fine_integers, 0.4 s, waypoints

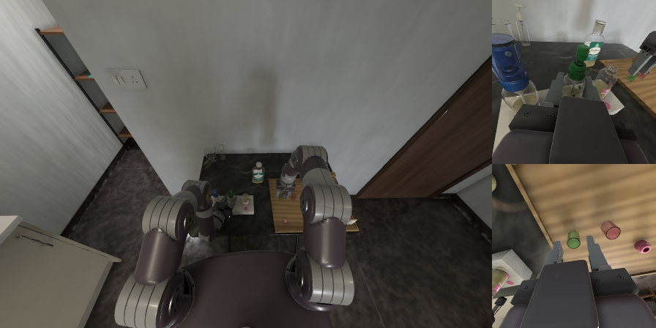R 489 -266 56, 1 0 -100, -18 -98 0, 48. L 477 26 93, 85 -50 -18, -50 -86 -1, 39. Base. Head -6 49. Camera 20 -8 888, 66 -7 -75, -10 -100 0
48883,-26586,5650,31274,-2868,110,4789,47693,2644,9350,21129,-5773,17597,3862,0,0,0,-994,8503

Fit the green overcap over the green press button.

49069,-26505,2528,31277,-2862,74,4846,47729,2618,9343,21116,-5766,17597,2866,-1,0,-2,-989,8501
